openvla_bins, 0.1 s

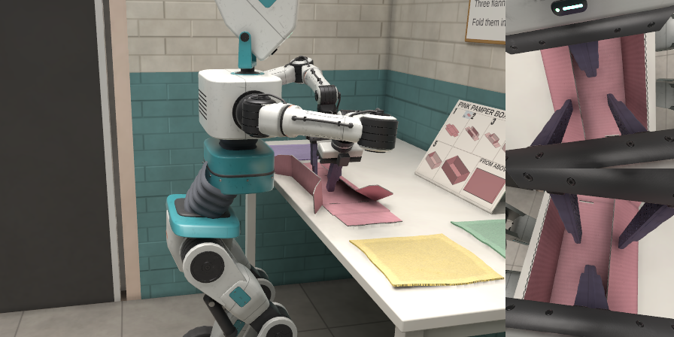R 249 58 1719, -10 76 65, 97 -5 22, 0. L 244 16 1773, 4 96 28, -97 10 -21, 72. Base. Camera 536, 1 -96 -27

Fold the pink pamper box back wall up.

128 128 128 128 128 128 0 128 128 128 128 128 128 141 128 128 128
